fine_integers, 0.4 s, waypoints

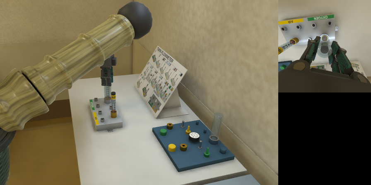R 798 88 165, 0 0 -100, 85 53 0, 36. Base. Camera -102 -822 743, 71 54 -45, 62 -78 3
79839,8813,16467,15183,27448,14,3583,0,0,0

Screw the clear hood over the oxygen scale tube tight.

79843,8825,16337,25468,18373,44,3008,1,0,2
